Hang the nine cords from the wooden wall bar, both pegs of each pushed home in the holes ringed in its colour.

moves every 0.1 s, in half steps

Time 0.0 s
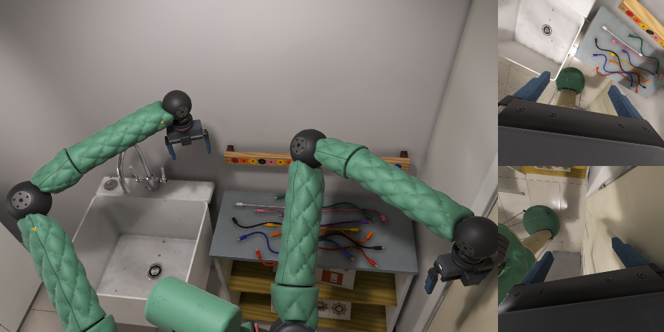C547 R595753371500600500599500515110e517720464 L421751500500600500599500515110e317717431

R497498497500500500486 L497498497
R493500502494500498500
R488506513487500496480
R482510526477500493500
R475512534467498492486 L498498499
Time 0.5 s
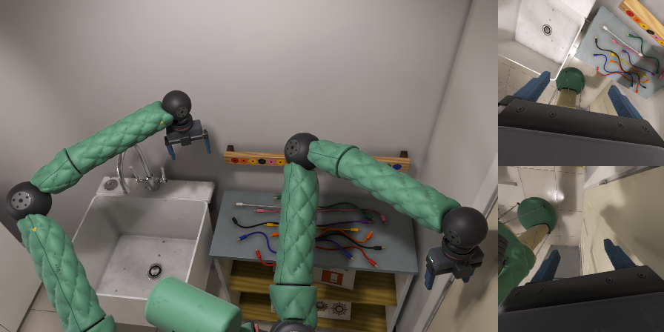C547 R592755375503599487599499515073e513728470 L421751500500600500599500515110e317717431

R471512539463496491500
R470512543461496490487
R468512544462494488500
R465512546464492487486
R464508550465490485500e403648535
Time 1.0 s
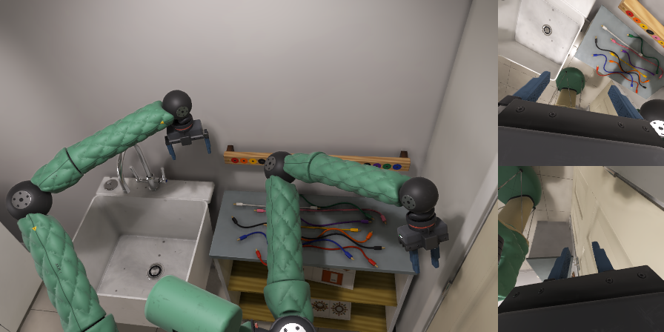C547 R584759388515588455597494522041e496762485 L421751500500600500599500515110e317717430

R461506551467490484487e401646524
R460502555466488481500e400648511
R460500557467488479500
R458496554469488478500
R457490552472488477500
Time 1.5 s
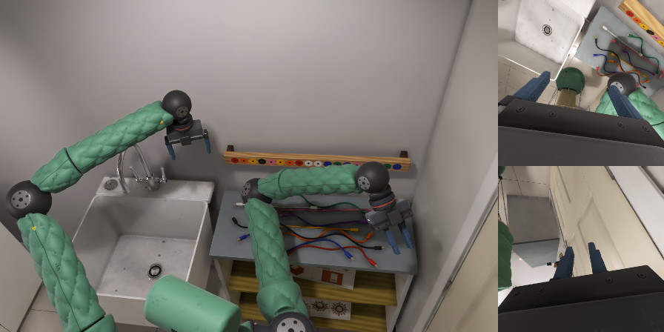C547 R574760403536567434593485535028e473796487 L421751500500600500599500515110e317716431

R458486550472488475500
R457484545473490473500
R458482542475492472500
R460482540476494470500
R466486536480496471500
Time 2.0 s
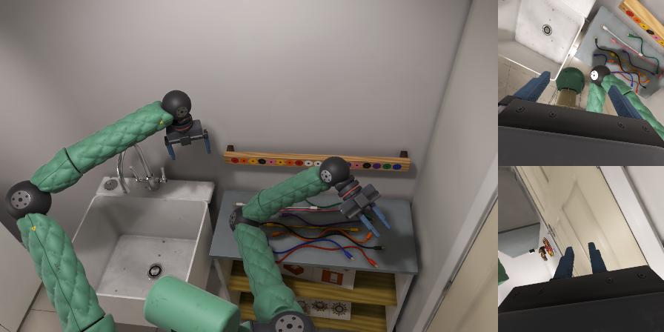C547 R563756415555538426583471547028e458827480 L420751500500600500599500515110e317716430

R472494529486498477500
R483498516491500487500
R493498504
hold
hold
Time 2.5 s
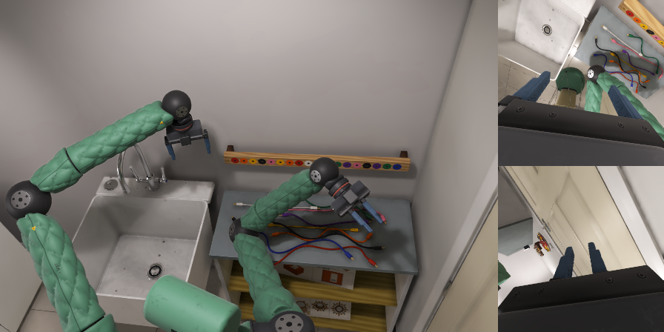C547 R560756418558529424581467549028e456839475 L421751500500600500599500515110e317716430

R501498498
Re489510495
hold
hold
hold
R501492496 L501492496
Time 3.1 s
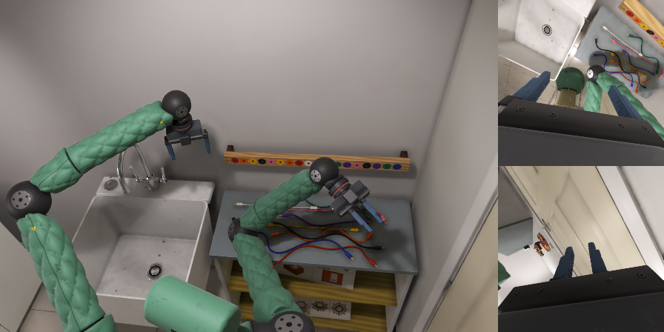C547 R560756419558529424581467549028e455839475 L420751500500600500599500515110e317716430

R501486496e495500494 L501484496e505498510
R501478498e496494493 L501476496e505488512
R499470496e494486492 L499470496e503478511
R499462496e496478493 L499464498e505474512
R499454498e495470494 L499454498e505468510
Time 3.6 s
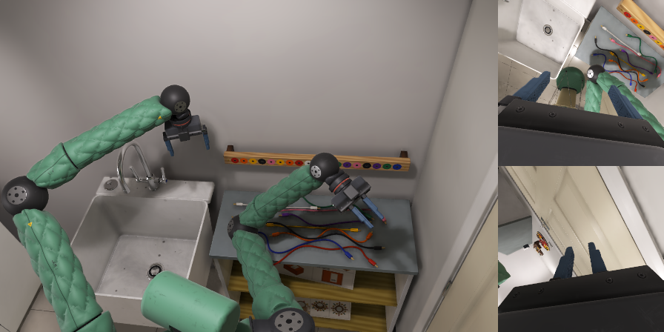C547 R560750418558529424581467549028e455832476 L420745500500600500599500515110e317710430

R501450498e497466497 L501448498e507466511
R501444496e498460499 L501444498e507464511
R501444496e499462498 L501446496e507464511
R501452498e495470494 L499452496e505466510
R501458498e496474493 L499458496e505468512
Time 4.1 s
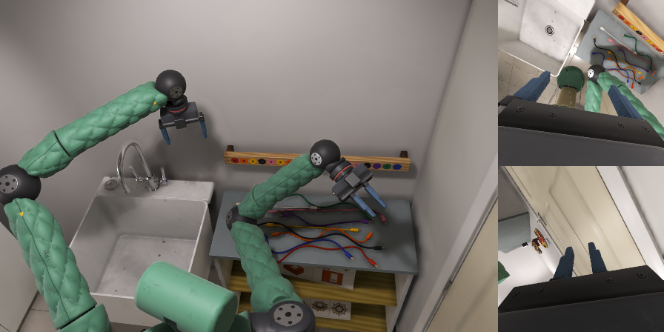C547 R560736419558529424581467549028e456819476 L421732500500600500599500515110e317698430

R499454498e495470494 L499454498e507466512
R499454496e495470494 L501454498e507466512
R499454496e495470494 L501454498e507466511
R501456496e495472494 L501456496e505468512
R501454496e495470494 L499452496e505466512
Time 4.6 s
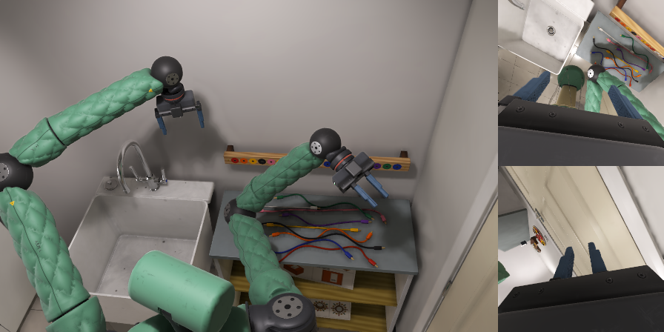C547 R560725419558529424581467549028e456808476 L421720500500600500599500515110e317687430

R501452496e495468494 L499452496e505464512
R499454498e496470493 L499454498e505464512
R499452498e496470493 L501454498e507464512
R501450498e495468494 L501450498e507464512
R501450496e495466494 L501450496e507464511
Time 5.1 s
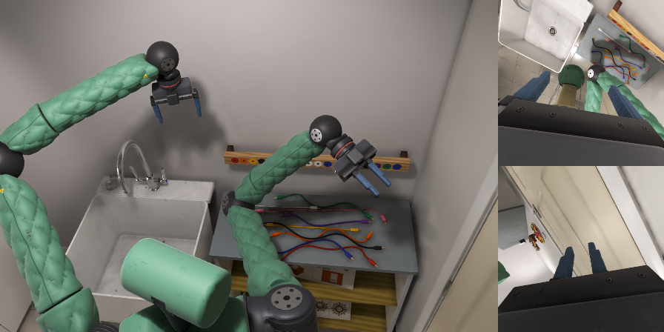C547 R560713419558529424581467549028e456796476 L421708500500600500599500515110e317675430

R501454496e495468494 L499452496e505466510
R499454496e495470494 L499452496e507468511
R499456496e495474494 L499456496e507470512
R501456498e496474493 L501458498e507468512
R501458498e494474492 L501458498e507468512
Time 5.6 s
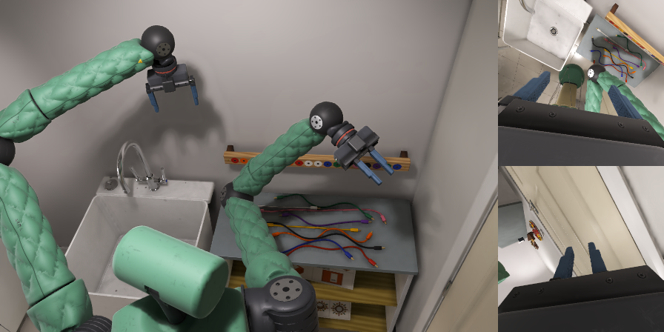C547 R560702419558529424581467549028e456785476 L420697500500600500599500515110e317663430

R501456496e495472494 L501456496e507468512
R501456496e495472494 L499456496e507470512
R501454496e495470494 L499454496e507470512
R499456496e496474493 L499456496e507470512
R499452496e495470494 L501452496e507466512
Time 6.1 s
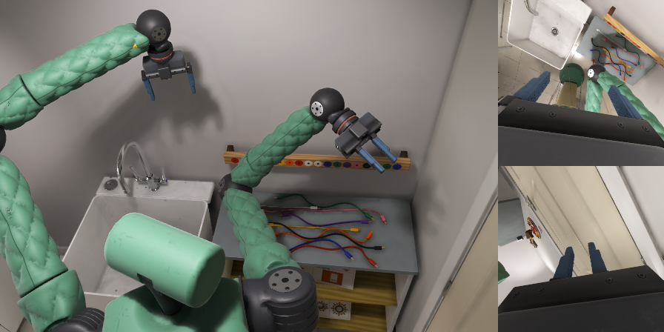C547 R560690419558529424581467549028e456773476 L421686500500600500599500515110e317652430

R499454496e496472493 L501454498e507466512
R501454498e494470492 L501452498e507464512
R501456496e494472492 L499454496e505464512
R501458496e492474491 L499460496e505468512
R499464496e493480489 L499464496e504472514
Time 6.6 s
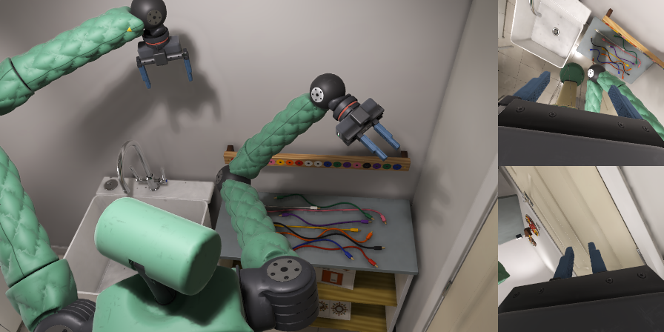C547 R560680419558529424581467549028e455762476 L421675500500600500599500515110e317641430

R499472498e493488489 L501472496e506482514
R501482498e494498492 L501480498e507494512
R501490498
R501494496
hold
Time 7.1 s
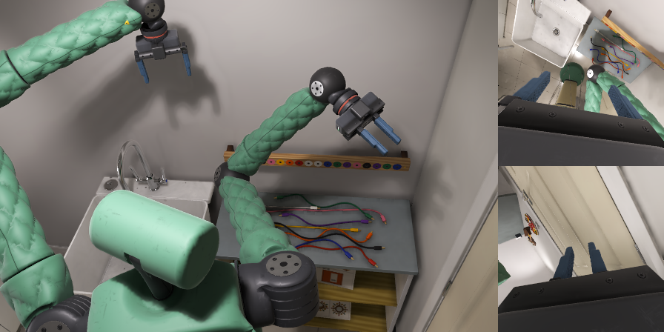C547 R559676419558529424581467549028e455759475 L421671500500600500599500515110e317637430

hold
hold
L500496494 B500500497
B501501487
B503503471
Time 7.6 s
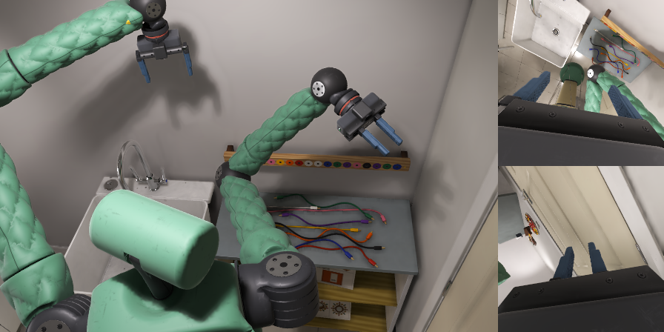C547 R560676416557529423581467548028e457758475 L423671500500600500599500513110e318636432

B505504455
B506505442
R508500500500500500500 B507506433
B508506430
B508505433
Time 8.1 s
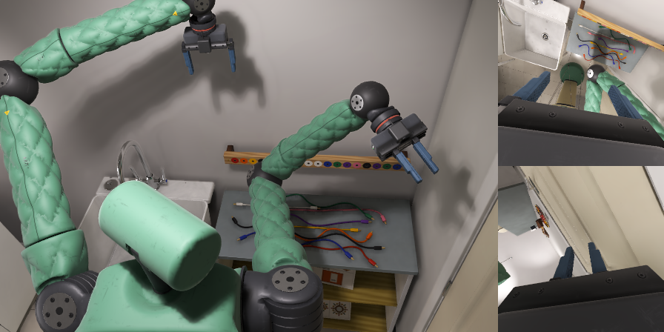C547 R572676396542529414589467532028e485759471 L452671503500600499600500495110e340637458

L498494493 B506505442
B504504453
B503502467
hold
hold
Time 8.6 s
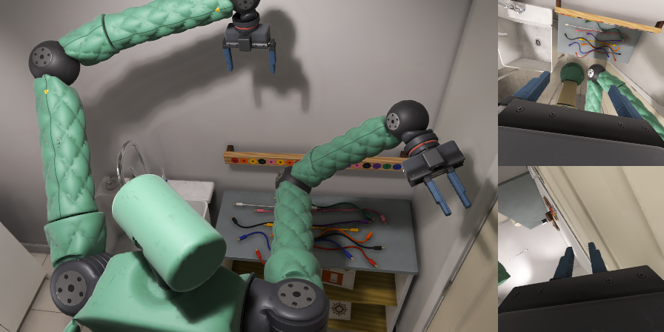C547 R580676373526529408593467516028e503758464 L480671499500600500598500478110e358636472

hold
hold
hold
hold
hold
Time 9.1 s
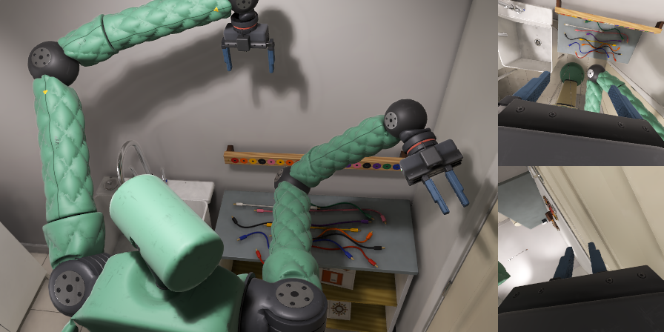C547 R580676374527529408593467516028e503759464 L480671500500600500598500478110e358636472

hold
hold
hold
hold
R506502508492498498500
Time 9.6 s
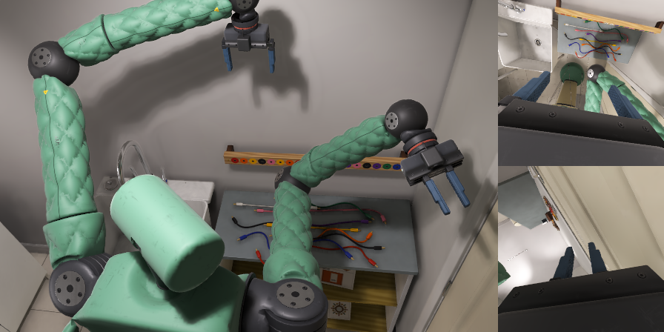C547 R580676373527529408593467516028e503758464 L480671500500600500598500478110e358636472

R515508519483496495500
R524516532473494492500
R528520540467492490500
R530528545464488489500
R529530549464488489500
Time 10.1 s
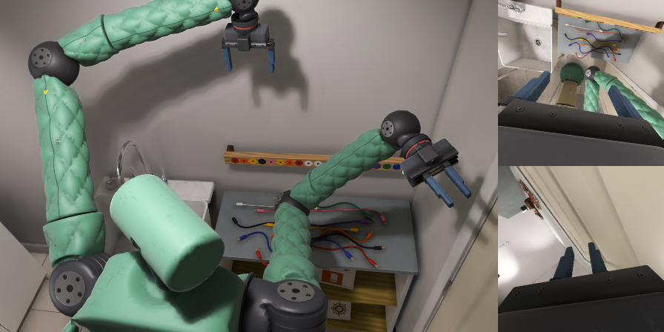C547 R586681383534504406589466531028e501782454 L480671500500600500598500478110e358636472

R526536552464486489500
R523540553464486489500
R521546555464484489500
R518550556463484491500e474604406
R512552556465482491500 L499498498
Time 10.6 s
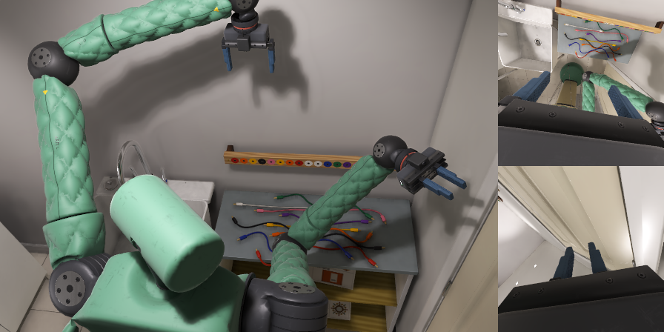C547 R592692398545470416580472553028e496811432 L480671500500600500598500478110e358636472

R506550556465482491500
R504550556465480491500
R503550553466480494500
R499550552466480494500
R497548549466480494500
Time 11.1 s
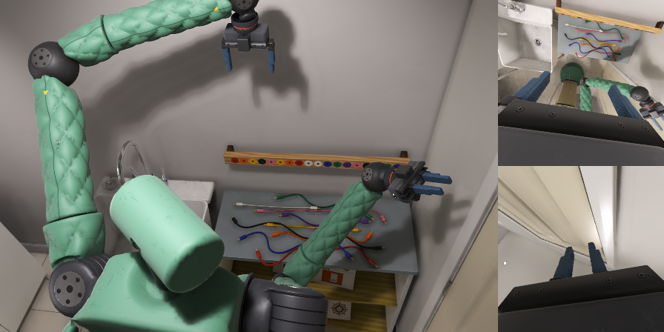C547 R593705412554446436569484571028e490831406 L480671500500600500598500478110e358637472

R498546547464480493500
R496540547466480494500
R498538547466480494500
R501532546466480494500
R504528543466478494500
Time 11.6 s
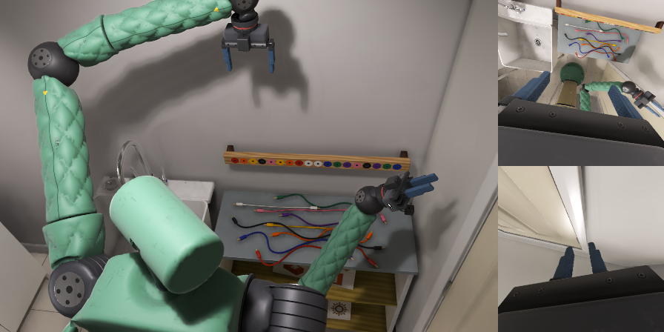C547 R593718426559425470553508585028e490843380 L480671500500600500598500478110e358637472

R506524542466478494500
R507518540468478496500
R511514539467476498500
R514510538467476498500
R514506536465478498500
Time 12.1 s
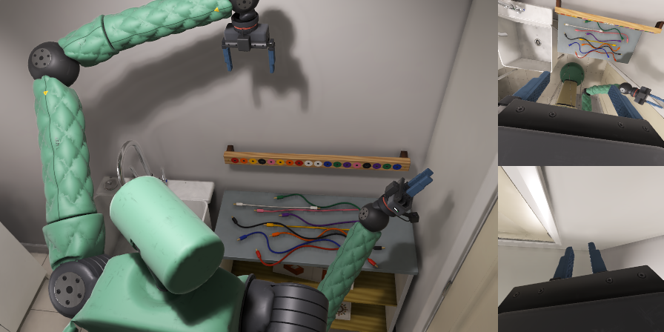C547 R596723438559420506535533588028e497848363 L480671500500600500598500478110e358637472

R517502534466478500500
R517502532466476500500
R515502534466476500500
R514504529468478501500
R513504525474482503500
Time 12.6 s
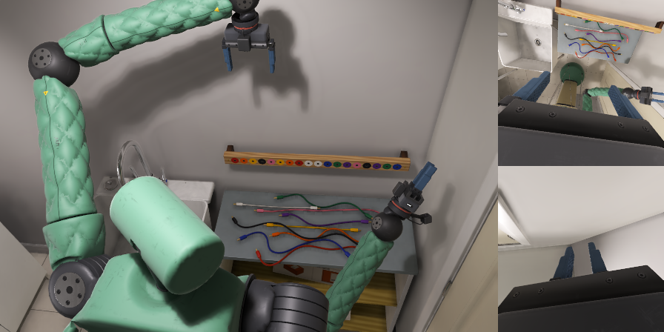C547 R600725447555427541518558580028e499848362 L480671500500600500598500478110e358637472

R511506520480486504500
R503502509489492503500
R499500502496498501500
hold
hold
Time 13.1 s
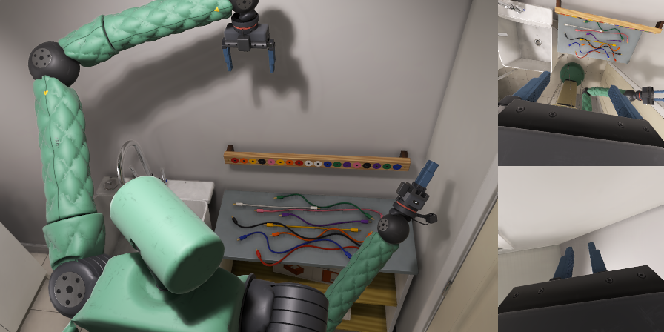C547 R602726450553432551512566574028e497847366 L480671500500600500598500478110e358637472

hold
hold
R497494497
R497492495
hold
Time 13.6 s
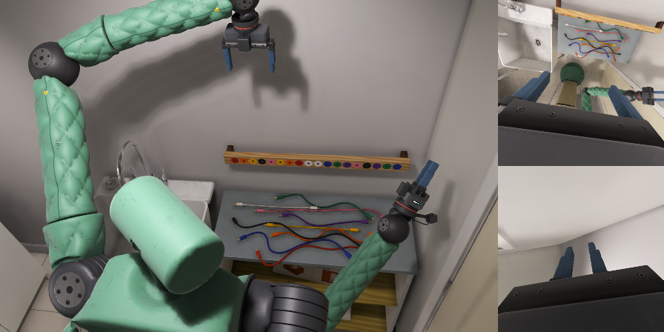C547 R602726450553432551512566574028e496847367 L480671500500600500598500478110e358637472

hold
R497496497
hold
R498502501498498499500 L499502498500498500495
R497516510490494499500 L498518499502490501500
R497532518480490496500 L502536501502482499488
R492546527473486492500 L503552503502476499500
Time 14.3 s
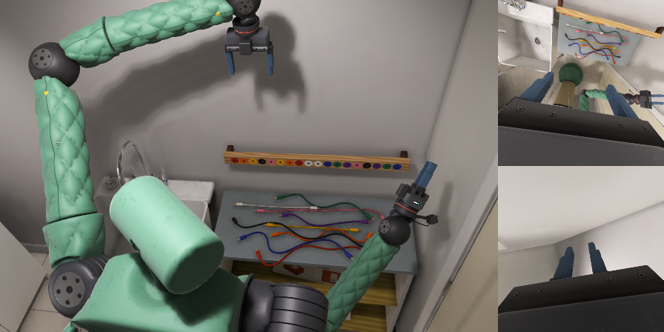C547 R602729452550436558510571570028e499848363 L480675500500600501599500485098e358638473

R488558532467484490500e570510407 L505568506502474499493e508520515
R485568535465484491500 L506584508502474501500e509522517
R482576538464482493500 L508598509502474501494e512530522
R479582542464482495500 L507606511502474499500e515536526
R478584544463482497500 L505610512504474499493
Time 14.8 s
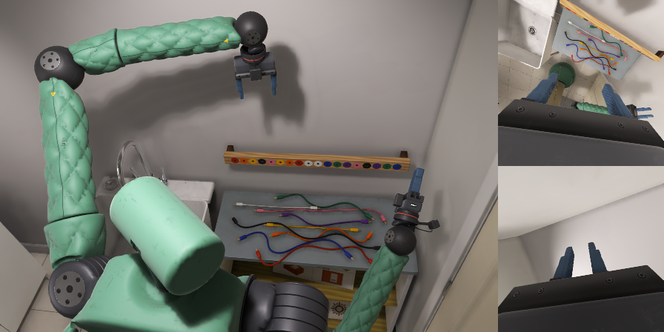C547 R598748462536454581507588547028e513849340 L483699503499600502600500508085e359643476

R478582544463482499500 L505606512504474499500
R479580542462482501500 L505606510502474501493e525538527
R481582540461484503500 L505606510502474501500e528536523
R484580539461488503500 L508606509504474501493e530538524
R483582541461488505500 L508608509504472499500e532544526
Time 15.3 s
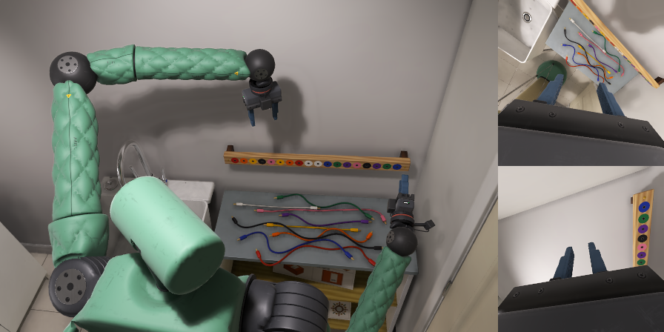C547 R594771474523485596501599515028e519848335 L485728506498600505595501532064e363651482

R483578543461488505500 L507604511502474499493e534544527
R483580541461490505500 L505606512502474501500e536546526
R485580541461490505500 L505608510502474501493e540548525
R484578539461492505500 L505606510504474501500e540552525
R486578538460492502500 L505608510504474501493e545554524
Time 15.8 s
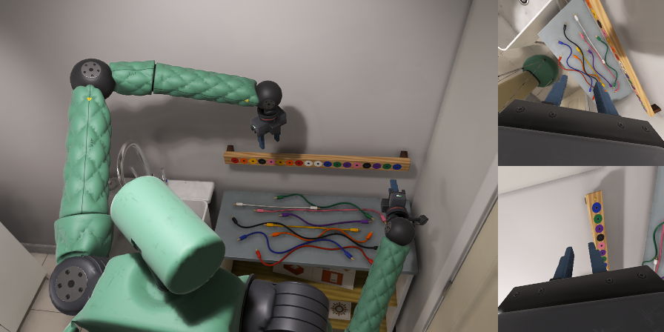C547 R590793485514520597497598480028e526847339 L488757510495600506584501554050e371661487

R484580537460492502500 L508606509502474501500e547554523
R485578535460494502500 L507606511502474501493
R484578533460496502500 L507604511504474501500
R484582533460498502500 L503610509504474501493
R484580533460498500500 L505608510502474501500e553568518
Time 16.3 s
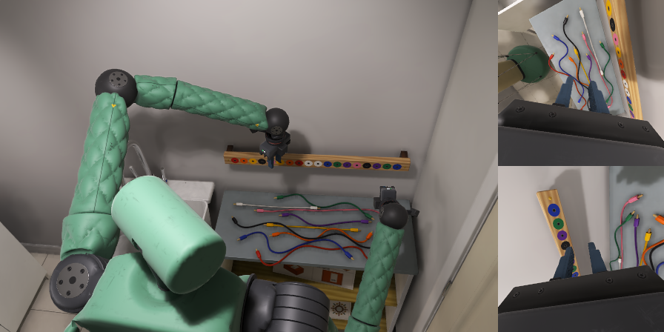C547 R587816495509554583496584446028e533845348 L490787513492599507569500573030e382674492

R484580531461498498500 L505604512502474501500
R485582529459500498500 L507606511504472501500
R486582525459502498500 L508606509504474501500
R485582523459504498500 L508608509502474501500
R483580520459506498500 L505606510501474502500e552586508
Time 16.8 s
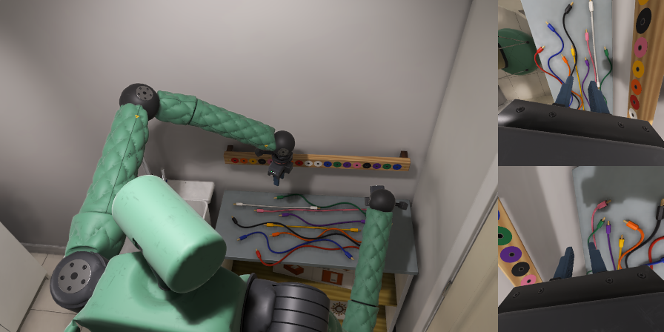C547 R584838503511580559497559419028e538841360 L493815516489599506549500587030e393691496

R483578520459506496500 L505608510501474502500e546596506
R487576515462508495500 L507606511502474501500e529618507
R488574511462508495500 L505608510502472501500e528626504
R487568509462510493500 L505606512501474502500e537610495
R488564505461510490500 L507606511501474502500
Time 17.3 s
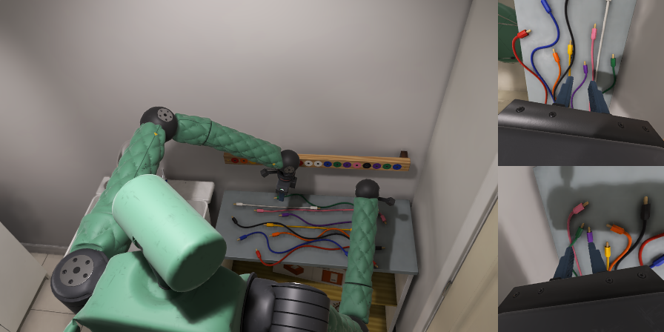C547 R581858507517594529493531405028e539838374 L495842519486599503528501596030e401715497

R492556500463510491500 L507602511502474501500e533624487
R494542498471508491500 L505592510504474501500e522622484
R494530498477508493500 L501582509501474502500
R494518498483506493500 L502562507501474502500
R496512499489504495500 L503546505501476502500
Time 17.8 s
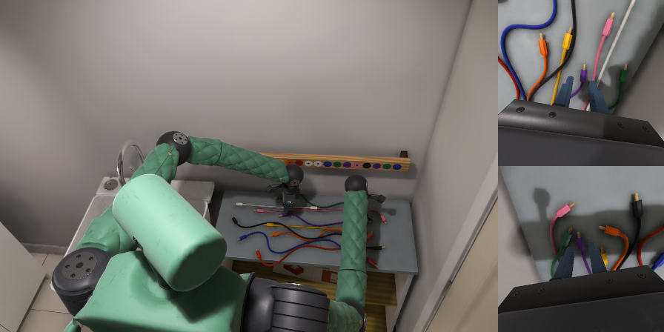C547 R580871507525597501486505401028e539834384 L497867523483598500505501600030e408739493

R496508499494502498500 L501526504502482501500
R498504499496502499500 L499512502502490501500
R498500499 L498504499
L498500499500498500500
R498498499 L498498499
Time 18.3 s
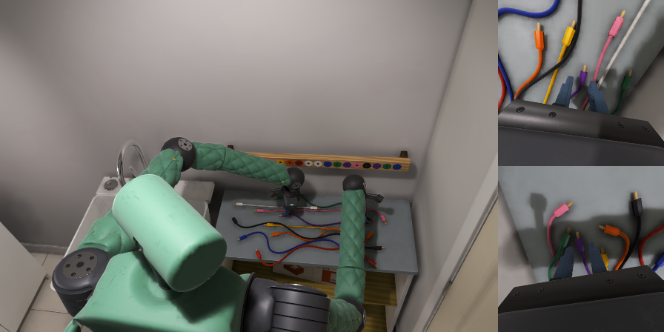C547 R580873508527596496484500401028e538834386 L497873524481598499493500600030e410743492

hold
hold
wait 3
L497494497
hold
L497494497
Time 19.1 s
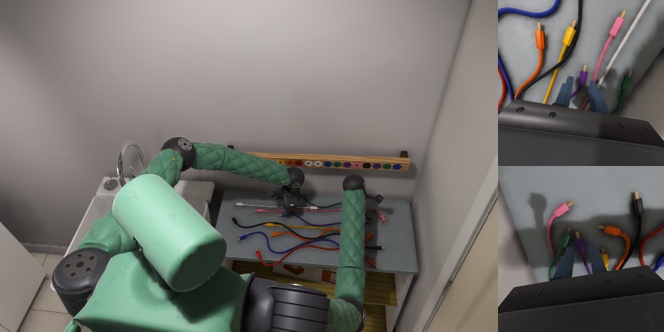C547 R580873508527596496484500401028e538834386 L497873523481598498493500600030e409743492

hold
hold
R496498499 L498498499501500498493
R498512501 L498512501
R499526504 L497528503
R499534502499500502500 L497538503
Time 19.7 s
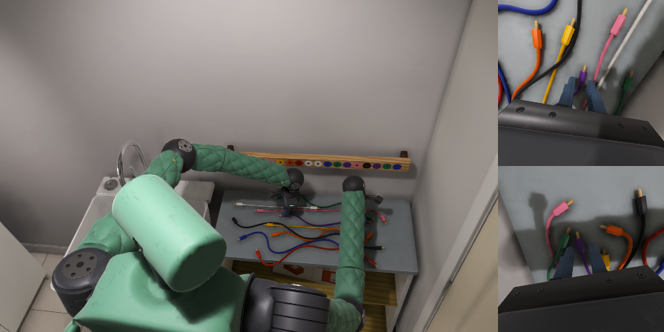C547 R580876508527596496484500401028e538834386 L497876524482598499493500600023e410745491

R498532501 L498536501
R498522499 L498524501
R496510499 L498512499
hold
hold
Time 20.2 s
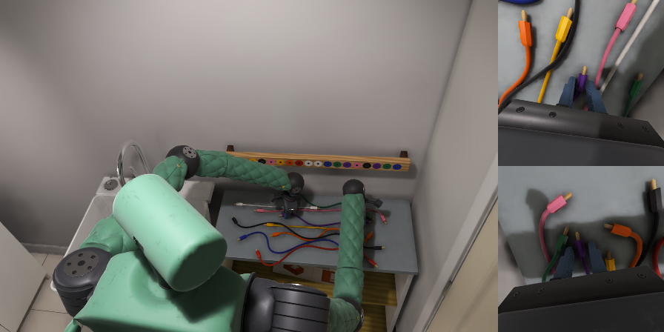C547 R580882509526596496484500401028e537834387 L497882525482598498493500600023e412750489

R498496499500500500472 L496496499501500498478
hold
hold
hold
R499494498 L499494498502502501500
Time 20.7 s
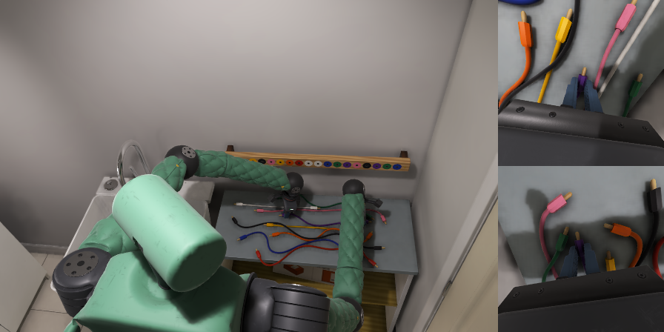C547 R580882509526596496484500401014e537834387 L497882525483598499493500600014e411750490

R498484499502492501500e514490510 L499482498502508501500
R496474499502484501500 L499466498502516499500
R499458498502476499500 L497450495502526499500
R498448499502470499500 L495438488502534499500
R500440500504466501500 L502430480502538499500
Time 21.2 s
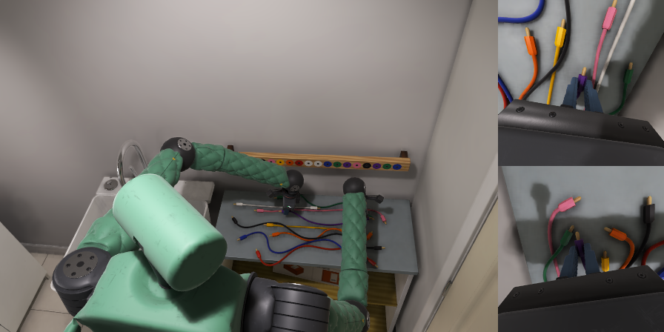C547 R579875509527596502501501400014e541833383 L497873524484599504511498599014e408741492

R502440499504466501500 L513432472502538499500
R505440497504466501500 L530434471504540499500e520460502
R506440494504468501500 L543438476504540499500e537464497
R507442492504468501500 L550440480502538499500e535474494
R507440490504466501500 L553440483502538499500
